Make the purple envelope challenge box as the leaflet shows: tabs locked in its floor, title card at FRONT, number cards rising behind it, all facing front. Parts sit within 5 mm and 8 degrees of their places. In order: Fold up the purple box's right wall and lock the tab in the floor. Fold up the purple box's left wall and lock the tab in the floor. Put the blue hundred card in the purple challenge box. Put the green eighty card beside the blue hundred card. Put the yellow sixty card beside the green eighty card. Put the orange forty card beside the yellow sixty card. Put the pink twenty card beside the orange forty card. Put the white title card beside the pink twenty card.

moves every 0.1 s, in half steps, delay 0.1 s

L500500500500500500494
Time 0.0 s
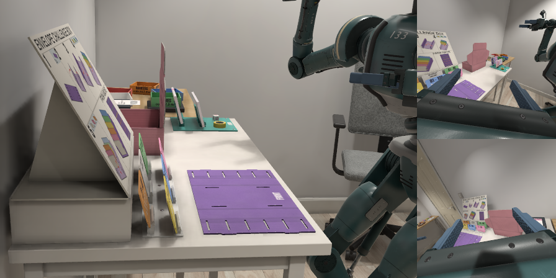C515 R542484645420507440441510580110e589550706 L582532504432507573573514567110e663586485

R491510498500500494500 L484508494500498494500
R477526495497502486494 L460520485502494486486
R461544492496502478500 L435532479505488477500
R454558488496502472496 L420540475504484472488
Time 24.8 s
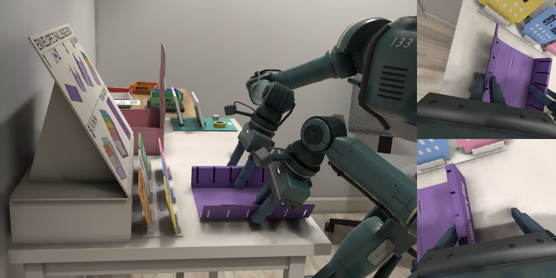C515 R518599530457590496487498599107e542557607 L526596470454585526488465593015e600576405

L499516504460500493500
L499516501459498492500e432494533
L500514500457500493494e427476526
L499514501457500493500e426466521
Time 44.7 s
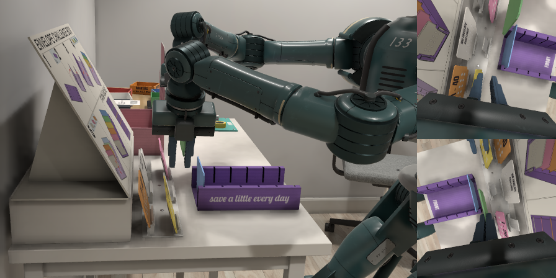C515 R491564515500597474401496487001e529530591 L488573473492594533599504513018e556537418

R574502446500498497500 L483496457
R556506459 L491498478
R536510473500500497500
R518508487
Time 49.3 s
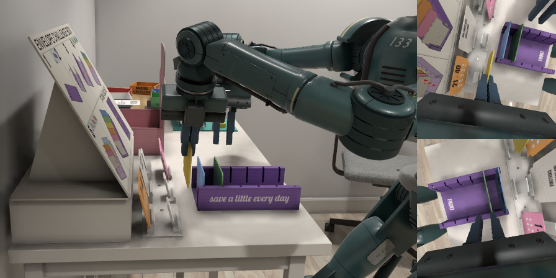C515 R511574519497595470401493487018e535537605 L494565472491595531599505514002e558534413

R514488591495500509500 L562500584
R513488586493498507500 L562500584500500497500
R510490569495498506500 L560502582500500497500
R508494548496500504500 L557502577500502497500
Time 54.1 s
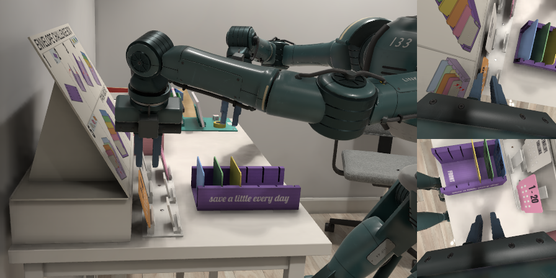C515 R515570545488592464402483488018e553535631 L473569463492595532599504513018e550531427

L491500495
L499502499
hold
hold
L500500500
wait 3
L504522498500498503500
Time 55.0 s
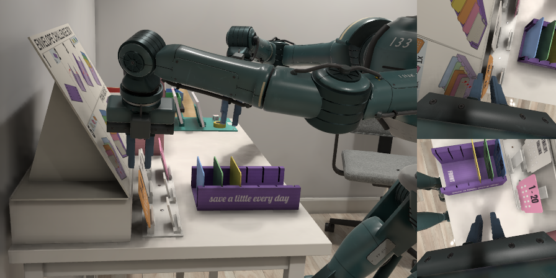C515 R515570545488592464402483488018e553535631 L471569461492595531599504513018e549530429

L507542495500496503500
L510550495
L511544500
L519534503
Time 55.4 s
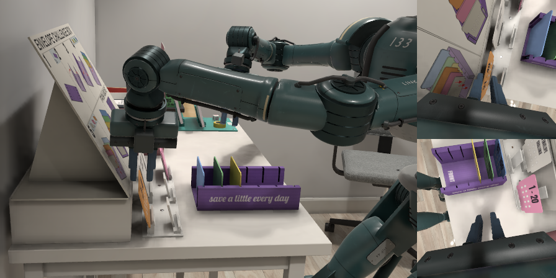C515 R515570545488592464402483488018e553535631 L473577460490595531599506515018e551535425

L521522503
L516512501
L506502500
hold
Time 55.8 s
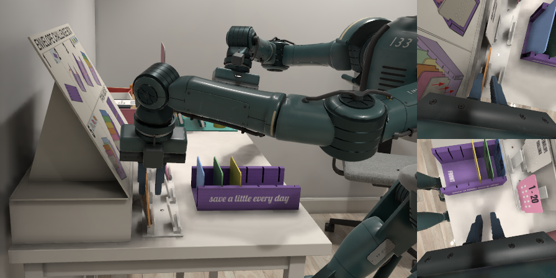C515 R515570545488592464402483488018e553535631 L476582461490595531599506514018e553538422

L500500500500500500482
L500500500
hold
hold
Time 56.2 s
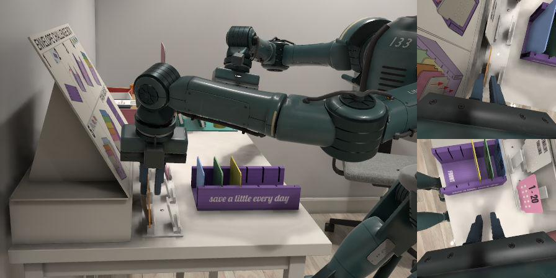C515 R515570545488592464402483488018e553535631 L476582461490595531599506514009e553538422

R496502499 L500496500
R476502491501500499500 L500470500
R451502482504500496500 L501442501
R428504475507500495500 L510424509
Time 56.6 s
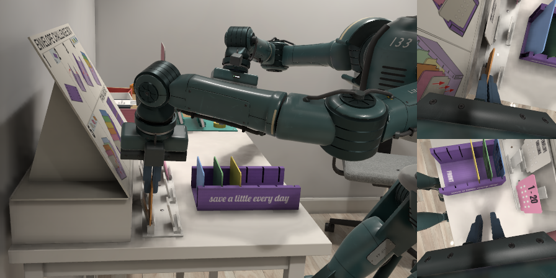C515 R513570544489593464402483488018e552536630 L477579461490595531599506515002e553537422

R415506471507500495500 L526424522
R410504468505500494500 L551450542
R408504467507500493500 L570482559500500497500
R408504467507500495500 L579500567
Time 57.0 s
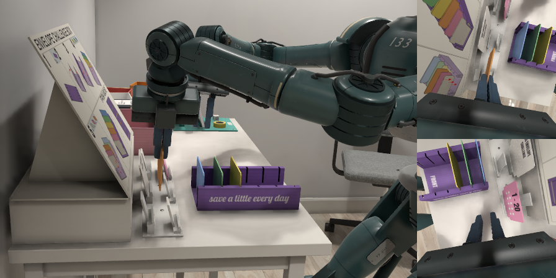C515 R496571539494595468402489487018e541536616 L483565466489594531599506515002e554531419

R414504470507500495500 L579502570500502497500
R431502477506500497500 L581502572
R451502482503500497500 L582504570500500497500
R474502493 L581502569
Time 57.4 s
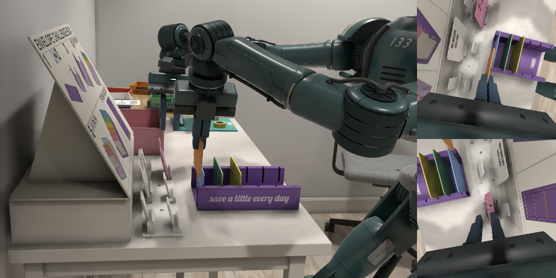C515 R478572533498596473401494486018e532534599 L500565481491595531599505514002e557534415

L579502570
L579502570501502496500
R500500500 L573502565
L557506550
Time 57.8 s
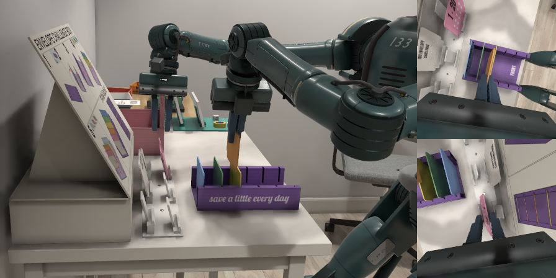C515 R475572532499596473401495486018e531533595 L517565496492595531599503514002e556535416

L538510532
L518508516
hold
L500500500
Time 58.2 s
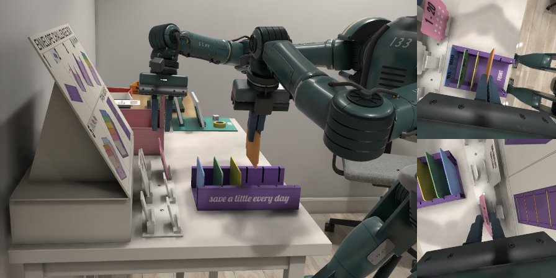C515 R475572532499596473401495486018e531533595 L526567504493595532599502514002e555537419

hold
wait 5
L503518497
L504536496
L504542496500498497500
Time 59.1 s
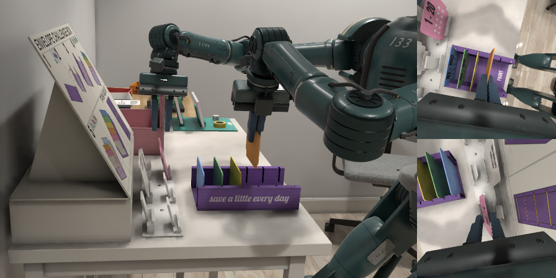C515 R475572532499596473401495486018e531533595 L527570504494595532599502514002e556539418

L503538497
L501534499
L500528500
L500516500
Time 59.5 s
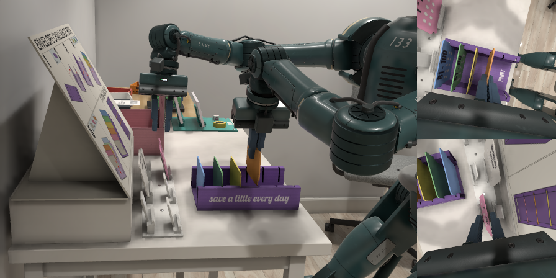C515 R475572532499596473401495486018e531533595 L527577503495595532599501514002e557542418

L500506500
hold
hold
R502522504501502501500 L500512500
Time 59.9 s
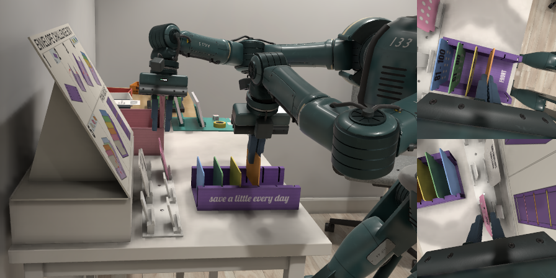C515 R475572532499596473401495486018e531533595 L527579503494595532599501514002e557543418

R503544508501504501500 L500522500
R506552508 L499530501
R510544507 L499526501
R520534505 L500522500
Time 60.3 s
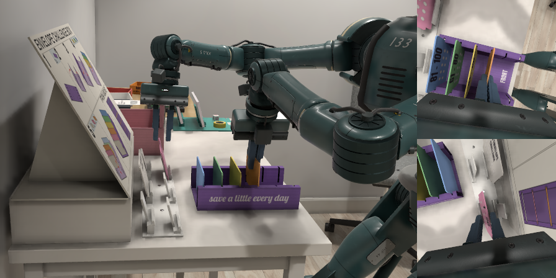C515 R476579533498597474401494488018e532536597 L527583503495595532599501514002e558545418

R524522503 L500518500
R517512502 L501516499
hold
hold
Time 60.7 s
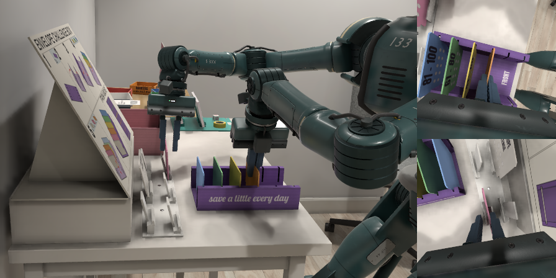C515 R480585534498597474401494488018e534539601 L527587504495595532599501514002e558546418

R500500500500500500482 L500498500500500500516
R500500500
hold
hold
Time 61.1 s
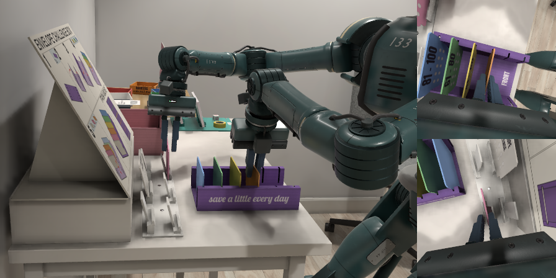C515 R480585533498597474401494488003e534539601 L527587503494595532599501514016e558546418

L500496500
L500472500
L493446499
L463444496501502501500
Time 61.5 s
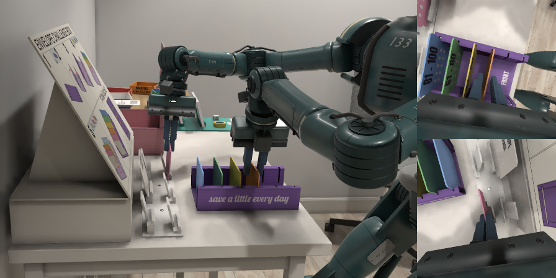C515 R480585533498597474401494488001e534539601 L527584503495595532599501514018e558545418

R500496500 L430458490
R500472500 L408472488501500501500
R500440500 L399482489503500503500
R504414498 L398488487503500503500
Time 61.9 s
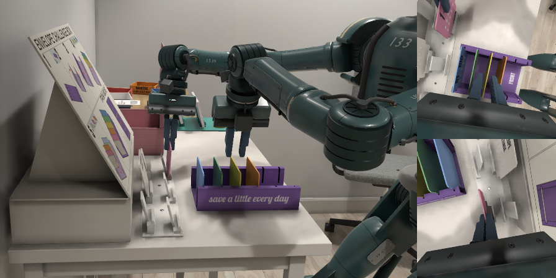C515 R480582534498597474401494488001e533538601 L514575502494594533599502514018e554540421

R515410492 L396488486503500503500
R546438477501500499500 L395488487503500503500
R578474463 L396488489504500504500
R594494456500498497500 L398490487
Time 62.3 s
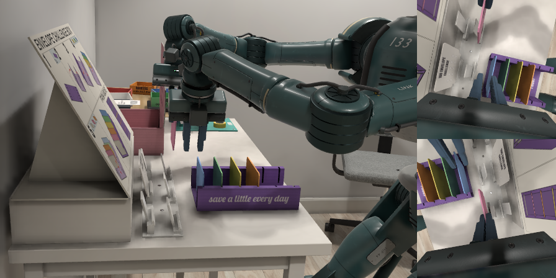C515 R484566531498597474401494488001e532531601 L491572499493594534599503514018e549536430

R599500455500498497500 L402490489502500504500
R597500454501500496500 L420492492502500504500
R597500454 L443496494
R599502452500498497500 L469498496
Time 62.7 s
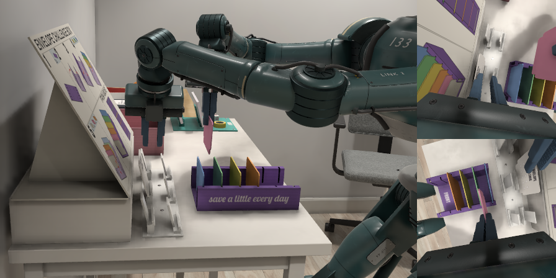C515 R505565521499597475401496488001e533533602 L471569496491593536599504513018e544530445

R599502455500498497500
R596502455501500496500
R589502460 L499500499
R568506467
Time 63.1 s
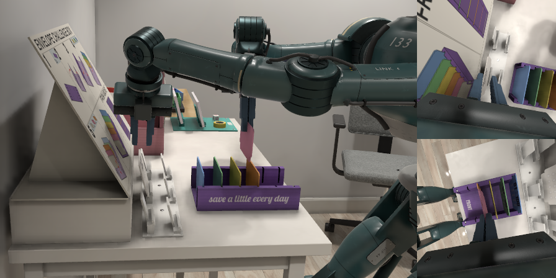C515 R526565511501597475401497487001e531533597 L468569496491593536599505513018e543528450

R544510478
R521508489500498497500e498500490
Re499494501
R500500500 L500502500
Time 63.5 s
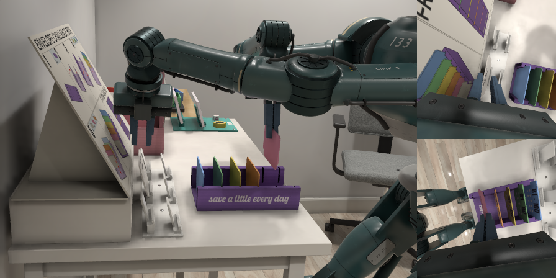C515 R536567506502597475401498487001e530534592 L467569496490593536599505514018e543528451

R500500500
hold
hold
hold
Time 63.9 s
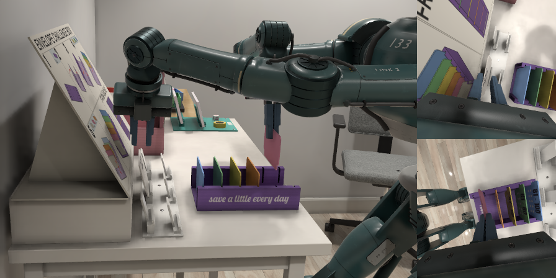C515 R536567506502597475401499487001e530533592 L467569496490593536599505514018e543528451

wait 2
R500518500500502500500
R499538499
R499544499
R500540500497502500500
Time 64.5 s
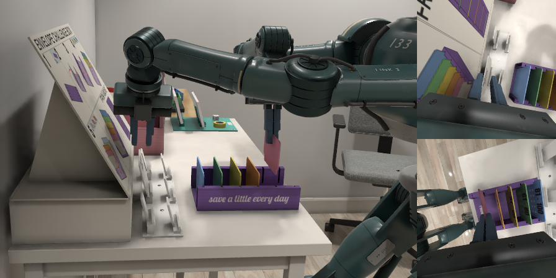C515 R536571505502597475401499487001e530535592 L467569496490593536599505514018e543529451

R500534500
R499530501500500500500
R500516500
hold
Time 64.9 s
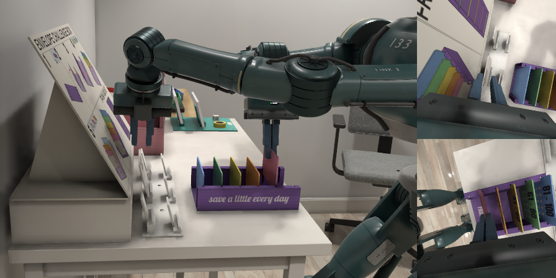C515 R536578506502597474401499488001e531540593 L467569496490593536599505514018e543529451

hold
R500500500
hold
hold
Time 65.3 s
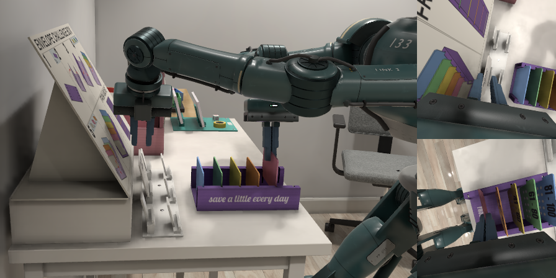C515 R536579506502597474401499488001e531540593 L467569496490593536599505514018e543529451

hold
R500510500 L500522497
R500522500 L500544494
R500528500 L504552496
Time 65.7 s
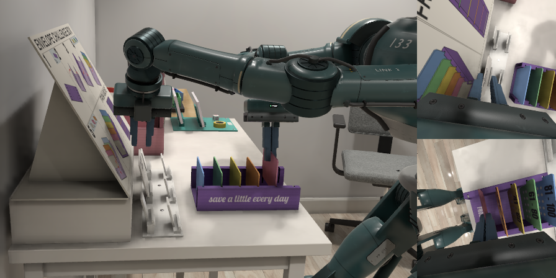C515 R536581506502597475401499488001e531541594 L467572495490593536599505514018e543531450

R500526500 L508546500
R500524500 L517534502
R499518501 L523524502
R500510500 L517512502
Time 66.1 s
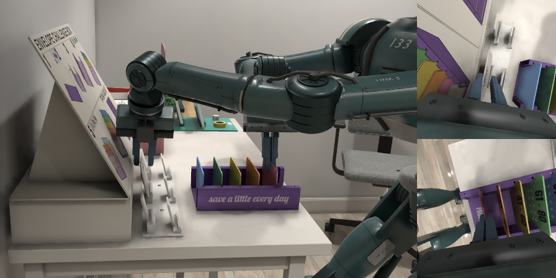C515 R536586506502597475401499488001e532543594 L469580495490593536599505513018e544535447

hold
R500502500
R500502500500500500517 L499500499500500500482
hold
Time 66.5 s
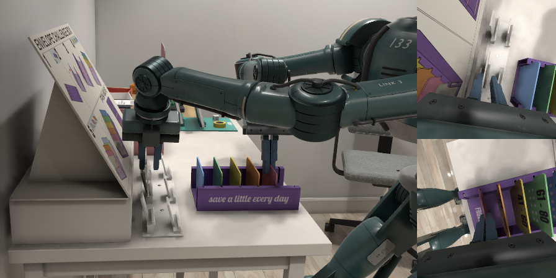C515 R536587506502597474401499488001e532544594 L471582495490593536599505513018e545537444

hold
hold
L500500500
hold
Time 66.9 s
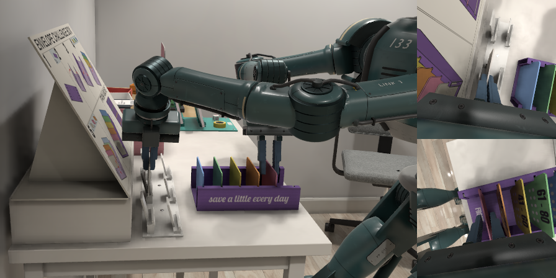C515 R536587506502597474401499488018e532544594 L471582495490593536599505513002e545537444

R500496500 L500496500
R500474500 L500470500
R496450504 L503442500
R486444527499500504500 L516422501
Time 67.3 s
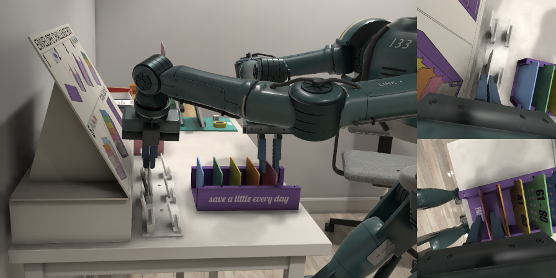C515 R536585506502597474401499488018e532543594 L471579495490593536599505513002e544536444

R471454552496500507500 L534424504
R461468572493500507500 L564450510
R454480583493500507500 L591482513500500497500
R451486586493498510500 L605498513
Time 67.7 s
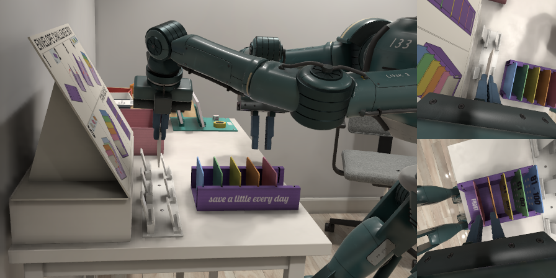C515 R531574516498596471401494488018e535538605 L479565497490593536599506514002e546531437

R451488583493498510500 L608500515
R454488583495500509500 L607502517500502497500
R456486577495500509500 L607502517
R464488562493500507500 L605502515501502496500
